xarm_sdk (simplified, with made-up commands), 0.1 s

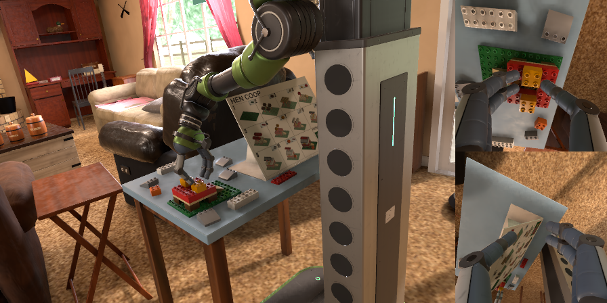R 300 -419 342, 0 0 -100, -86 -50 0, 42, tips 0 -30 145, 12 30 146, -12 29 147. L 240 277 93, 1 -5 -100, 0 100 -5, 31, tips 0 23 144, 12 -25 146, -12 -25 146. Base. Camera -513 735 462, 75 -58 -33, -64 -76 -13
right.set_servo_cartesian([300.3, -419.1, 341.9, 179.9, 0.1, -59.7])
right.set_gripper_position(286)
right.move_thumb(0.0, -30.0, 145.1)
right.move_index(11.5, 29.6, 146.4)
right.move_middle(-11.5, 29.4, 146.9)
left.set_servo_cartesian([239.8, 276.8, 93.5, -176.9, 0.6, -179.7])
left.set_gripper_position(209)
left.move_thumb(0.0, 23.0, 143.9)
left.move_index(11.5, -25.0, 146.3)
left.move_middle(-11.5, -25.1, 146.5)
base.move(0.0, 0.0, 0.0)

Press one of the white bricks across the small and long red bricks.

right.set_servo_cartesian([300.1, -419.2, 341.6, 179.9, 0.2, -59.7])
right.set_gripper_position(287)
right.move_thumb(0.0, -29.8, 145.0)
right.move_index(11.5, 29.1, 147.1)
right.move_middle(-11.5, 29.3, 147.0)
left.set_servo_cartesian([224.1, 262.0, 109.3, -176.8, 1.6, -162.7])
left.set_gripper_position(272)
left.move_thumb(0.0, 29.0, 144.9)
left.move_index(11.5, -29.0, 146.3)
left.move_middle(-11.5, -29.1, 146.5)
